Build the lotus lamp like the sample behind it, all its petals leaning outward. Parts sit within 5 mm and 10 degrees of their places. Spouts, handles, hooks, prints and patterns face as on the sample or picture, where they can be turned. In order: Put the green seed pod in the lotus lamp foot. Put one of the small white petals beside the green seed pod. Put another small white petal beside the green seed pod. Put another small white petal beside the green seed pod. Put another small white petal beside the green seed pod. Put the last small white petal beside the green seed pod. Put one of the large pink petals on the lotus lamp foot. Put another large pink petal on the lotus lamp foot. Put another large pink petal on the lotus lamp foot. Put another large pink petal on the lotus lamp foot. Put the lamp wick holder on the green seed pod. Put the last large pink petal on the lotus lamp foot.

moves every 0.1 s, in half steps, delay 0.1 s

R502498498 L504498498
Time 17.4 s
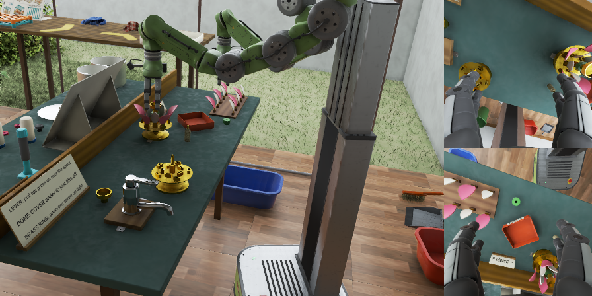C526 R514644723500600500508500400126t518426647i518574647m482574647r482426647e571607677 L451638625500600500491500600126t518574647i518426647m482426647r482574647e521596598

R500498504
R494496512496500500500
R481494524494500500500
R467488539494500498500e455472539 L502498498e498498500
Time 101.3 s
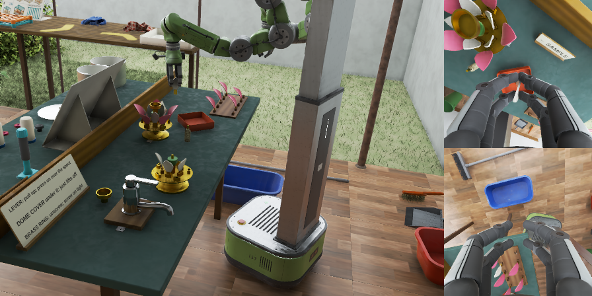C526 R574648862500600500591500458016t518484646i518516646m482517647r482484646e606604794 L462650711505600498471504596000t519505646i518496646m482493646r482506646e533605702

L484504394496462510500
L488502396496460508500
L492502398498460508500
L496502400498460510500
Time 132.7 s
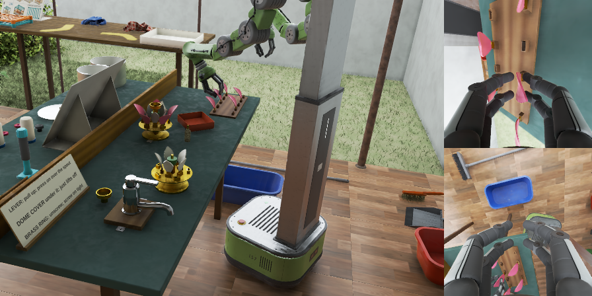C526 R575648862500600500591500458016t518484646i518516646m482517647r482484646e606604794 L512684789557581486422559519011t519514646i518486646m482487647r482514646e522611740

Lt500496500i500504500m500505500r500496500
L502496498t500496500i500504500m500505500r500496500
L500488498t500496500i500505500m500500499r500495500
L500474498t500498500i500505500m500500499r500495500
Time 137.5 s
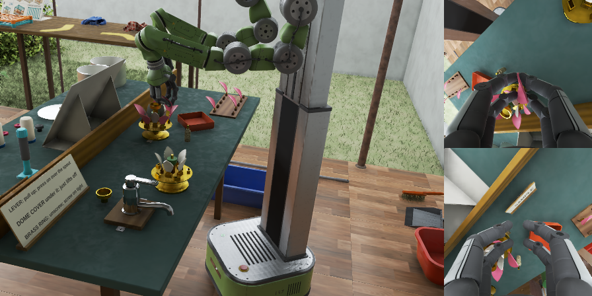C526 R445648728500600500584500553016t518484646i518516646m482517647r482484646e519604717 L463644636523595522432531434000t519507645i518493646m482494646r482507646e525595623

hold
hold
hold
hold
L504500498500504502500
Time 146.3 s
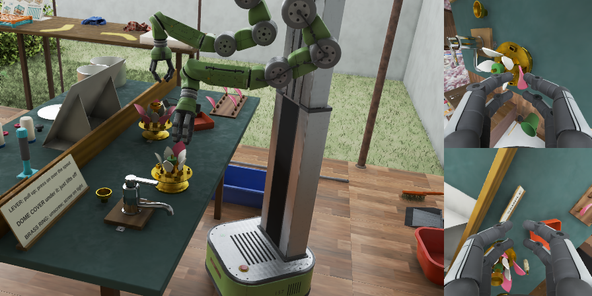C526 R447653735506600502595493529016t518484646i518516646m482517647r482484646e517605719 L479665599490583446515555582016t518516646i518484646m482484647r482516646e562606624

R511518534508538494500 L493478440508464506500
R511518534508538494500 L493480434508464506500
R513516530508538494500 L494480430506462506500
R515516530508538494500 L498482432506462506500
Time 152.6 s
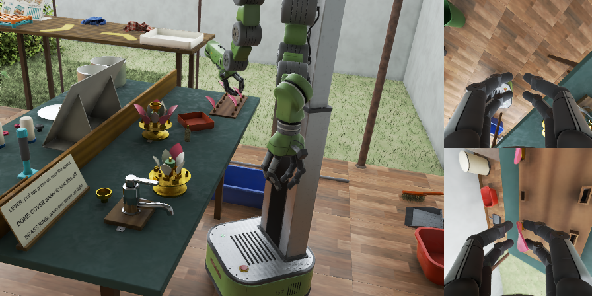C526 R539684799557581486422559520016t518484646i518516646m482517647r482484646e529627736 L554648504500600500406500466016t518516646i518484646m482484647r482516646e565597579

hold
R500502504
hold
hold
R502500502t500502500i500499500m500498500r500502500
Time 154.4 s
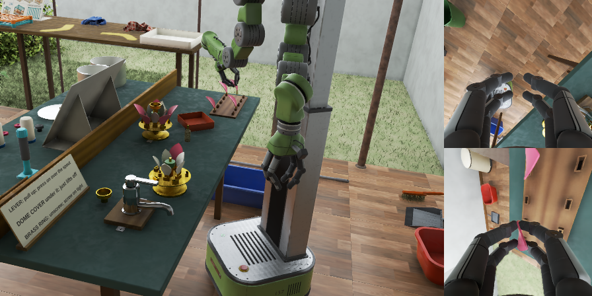C526 R531671796556582488419557511000t518494646i518508645m482507646r482493646e528622733 L554648504500600500406500466016t518516646i518484646m482484647r482516646e565597579

R401480446484466510500
R399486444484466510500
R399490442484464510500
R401494442484464512500
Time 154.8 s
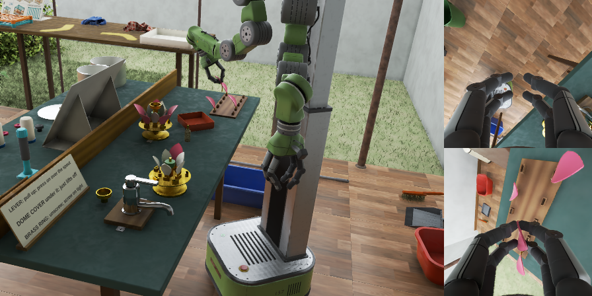C526 R511666785553584493416552487000t518494646i518508645m482507646r482493646e525613729 L554648504501600500406500466016t518516646i518484646m482484647r482516646e565597579

R401496444486462512500
R401498444488462512500
R405498442490462510500
R409498438490462510500
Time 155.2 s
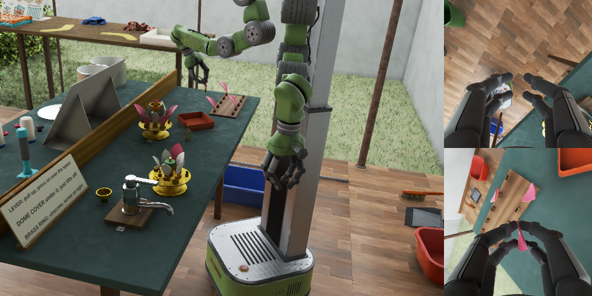C526 R490665774548588499420544460000t518494646i518508645m482507646r482493646e520609727 L554648504500600500406500466016t518516646i518484646m482484647r482516646e565597579

R413496436492462510500
R419494434492462510500
R426490430494462512500
R432490428496462510500
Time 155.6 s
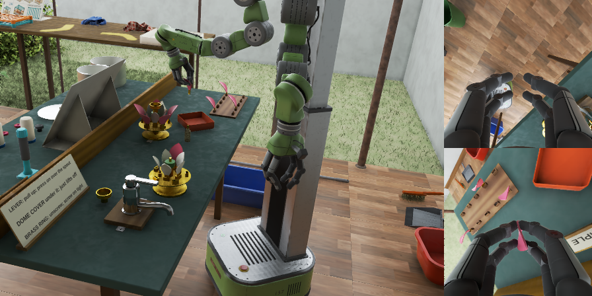C526 R472664761542590506431537437000t518494646i518508645m482507646r482493646e515609725 L554648504501600500406500466016t518516646i518484646m482484647r482516646e565597579

R438488425496460510500
R442486423496460508500
R450482417498460508500
R456480415500462508500
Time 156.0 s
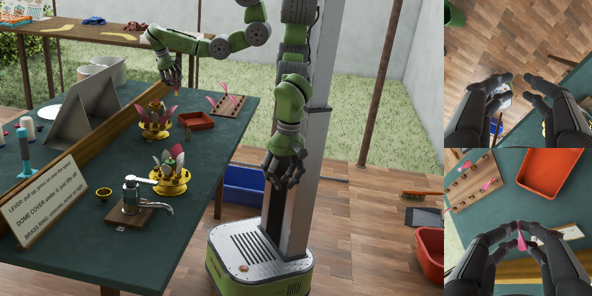C526 R458662746534593515449531420000t518494646i518508645m482507646r482493646e512609720 L554648504500600500406500466016t518516646i518484646m482484647r482516646e565597579

R464478411500462506500
R468476407500460506500
R476474399500460506500
R484472396500460506500
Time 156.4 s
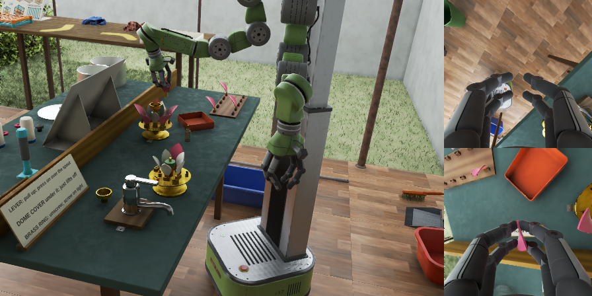C526 R449657728524594524473531409000t518494646i518508645m482507646r482493646e510608714 L554648504501600500406500466016t518516646i518484646m482484647r482516646e565597579

R492470394500462504500
R498468392502462502500
R504468390502462502500
R510470390502462504500
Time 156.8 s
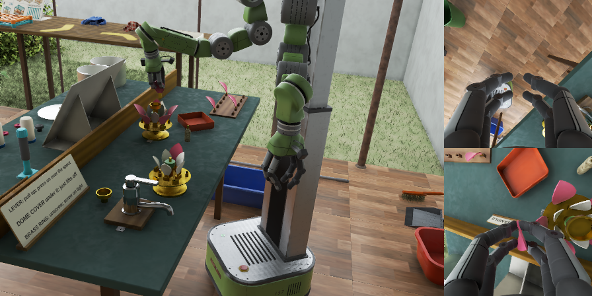C526 R445651706513594531498532405000t518494646i518508645m482507646r482493646e510605707 L554648504501600500406500466016t518516646i518484646m482484647r482516646e565597579

R517472388500462502500
R520476390502462502500
R524480393502462502500
R526484397500460502500
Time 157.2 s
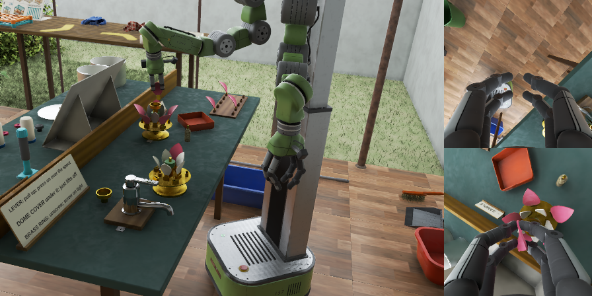C526 R447646683502593536523534409000t518494646i518508645m482507646r482493646e511601700 L554648504501600500406500466016t518516646i518484646m482484647r482516646e565597579

R530488399500460502500
R534492399500460502500
R538494401500460502500
R540496403500460500500
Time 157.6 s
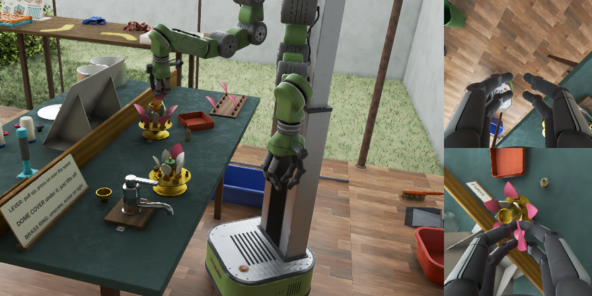C526 R452643661491593536547536420000t518494646i518508645m482507646r482493646e512600691 L554648504501600500406500466016t518516646i518484646m482484647r482516646e565597580

R544500405500460500500
R546502405498460502500
R550504407498460504500
R552506409498460504500
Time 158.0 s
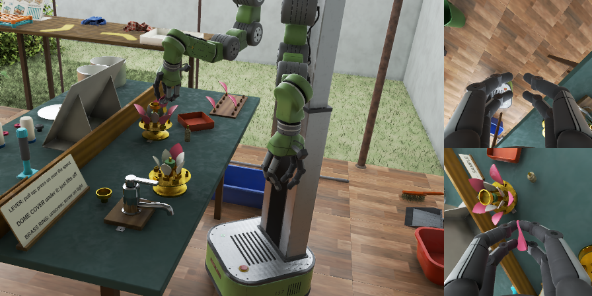C526 R460643640480592533568537437000t518494646i518508645m482507646r482493646e515601683 L554648504501600500406500466016t518516646i518484646m482484647r482516646e565597580

R556510411498460504500
R558512411496460504500
R560514409496460506500t500519489r500526485
R558516409494460506500
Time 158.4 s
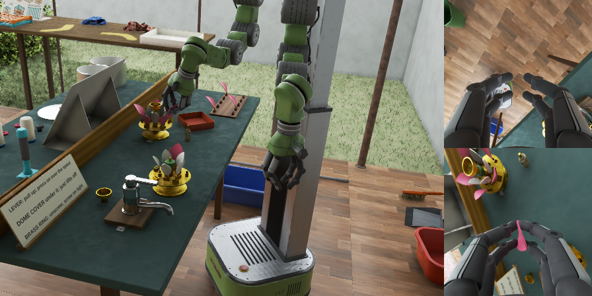C526 R471645620469592525582539458000t518494646i518508645m482507646r482493646e519603674 L554648504500600500406500466016t518516646i518484646m482484647r482516646e565597580

R558520409494460508500
R558522409494462508500
R558528407496462510500
R554532409494462512500
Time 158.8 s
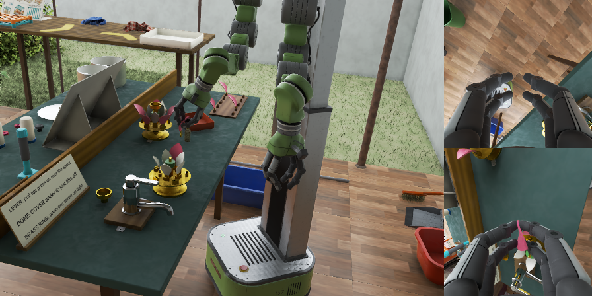C526 R482649600459590513588543481000t518494646i518508645m482507646r482493646e525606666 L554648504500600500406500466016t518516646i518484646m482484647r482516646e565597580

R548542413494464512500
R540550419496468512500
R523554439496476510500
R507552460496484506500
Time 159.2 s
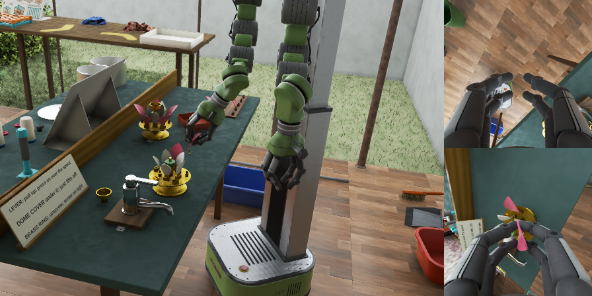C526 R491658581449586501586551502000t518494646i518508645m482507646r482493646e531605658 L554648504500600500406500466016t518516646i518484646m482484647r482516646e565597580

R494542482496492502500
R492530496
R490520502498498500500
R492514504
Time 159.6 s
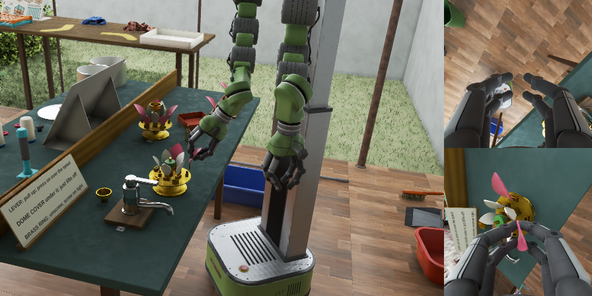C526 R491667574447585496584553507000t518494646i518508645m482507646r482493646e531605654 L554648504500600500406500466016t518516646i518484646m482484647r482516646e565597580

L502498502
hold
hold
hold
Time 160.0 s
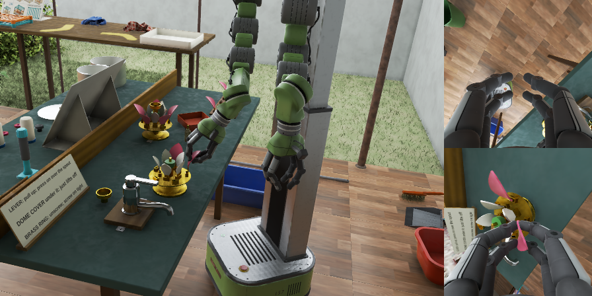C526 R490669574447585495584553508000t518494646i518508645m482507646r482493646e531605654 L554648504500600500406500466016t518516646i518484646m482484647r482516646e565597580

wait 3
R500496506
Re498462490
hold
hold
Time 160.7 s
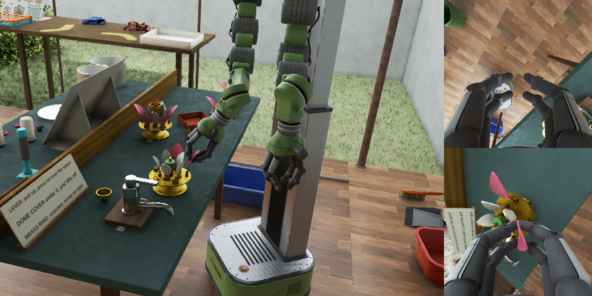C526 R490668575447585495584553508000t518494646i518508645m482507646r482493646e531605655 L554648504500600500406500466016t518516646i518484646m482484647r482516646e565597580

R500498502500500502500
R498498502502500506500
R498500502502498506500
R500502502
R502504502
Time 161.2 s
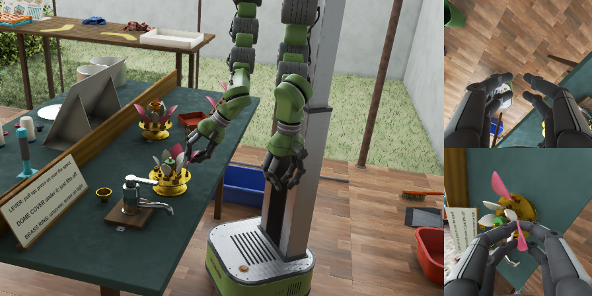C526 R489669575445583496583555509000t518494646i518508645m482507646r482493646e531605654 L554648504500600500406500466016t518516646i518484646m482484647r482516646e565597580

R502506502
R500510504
R500510504
R502510504
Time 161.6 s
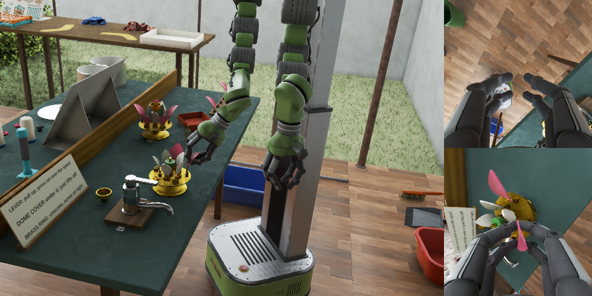C526 R489671575445583496583555509000t518494646i518508645m482507646r482493646e531605654 L554648504500600500406500466016t518516646i518484646m482484647r482516646e565597580

R502510502
R502510504
hold
hold
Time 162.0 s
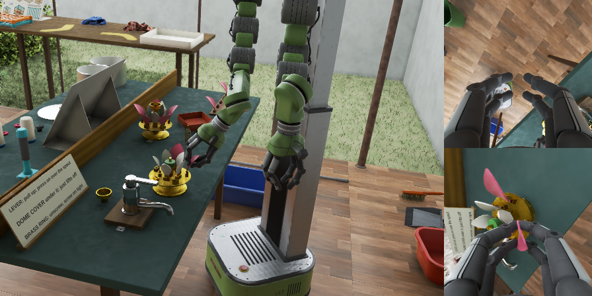C526 R490673575445583496583556509000t518494646i518508645m482507646r482493646e531605653 L554648504500600500406500466016t518516646i518484646m482484647r482516646e565597580

hold
R502500502500500504500t500513494i500481491m500481491r500517492
R504500502500500508500t500503498i500495498m500495498r500504498
Rt500499500i500501500m500501500r500499500
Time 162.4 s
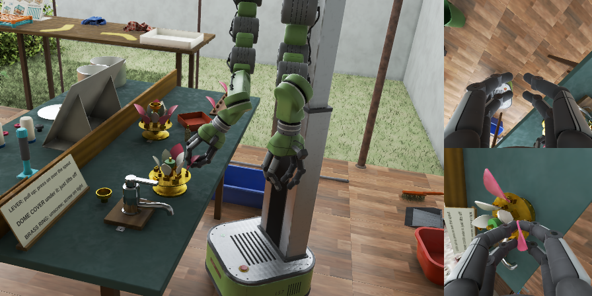C526 R490673574443582496582557509000t518494646i518508646m482507646r482493646e531605653 L554648504500600500406500466016t518516646i518484646m482484647r482516646e565597580

R504500504t500499500i500501500m500501500r500499500
Rt500499500i500502500m500502500r500499500
Rt500498500i500502500m500502500r500498500
Rt500493500i500507500m500507500r500494500
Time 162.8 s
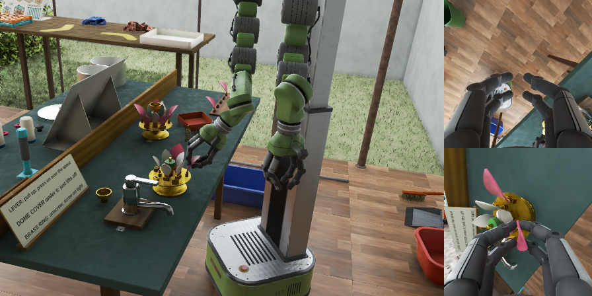C526 R490673574442581496581558509003t518491646i518510646m482509646r482490646e532605653 L554648504500600500406500466016t518516646i518484646m482484647r482516646e565597580

R506494504t500493500i500507500r500494500
R514486504i500504500
R526472509
R538458511
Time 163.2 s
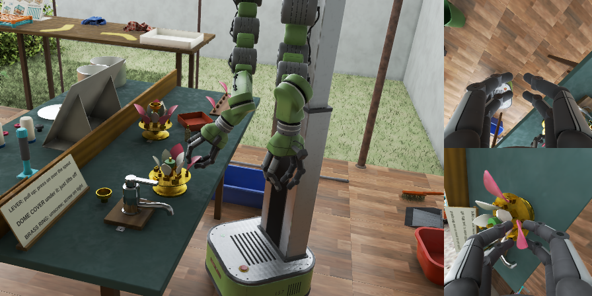C526 R492672575442581496581558509016t518484646i518516646m482515646r482484646e533605653 L554648504500600500406500466016t518516646i518484646m482484647r482516646e565597580

R539452523500502500500t500499500i500500501m500501500
R527452537500502498500
R505458558500504494500
R482464578500504490500
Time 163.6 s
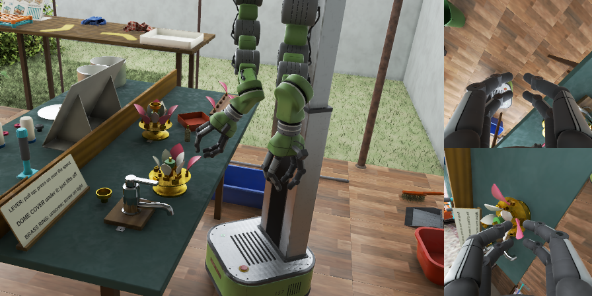C526 R499662580443582495581557509017t518483646i518516647m482516647r482484646e535608659 L554648504500600500406500466016t518516646i518484646m482484647r482516646e565597580

R460470591500504488500
R446478599500506486500
R436486601500506484500
R432490600500506484500
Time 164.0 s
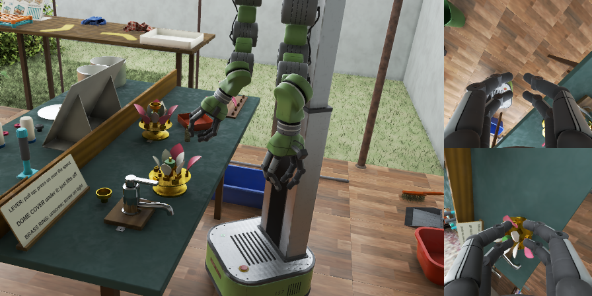C526 R491657598451587496587550506017t518483646i518516647m482517647r482484646e532615674 L554648504500600500406500466016t518516646i518484646m482484647r482516646e565597580

R430494598498506482500
R430496598498506480500
R430498600498506480500
R434500601496506480500
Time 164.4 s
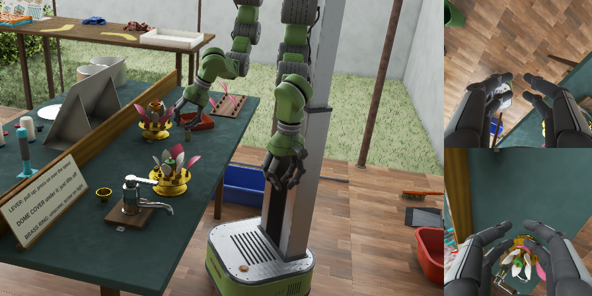C526 R478656618463593496593537502017t518483646i518516647m482517647r482484646e527618689 L554648504500600500406500466016t518516646i518484646m482484647r482516646e565597579

R440500603496506478500
R444500607497506476500
R450502609497506476500
R454504609497506476500
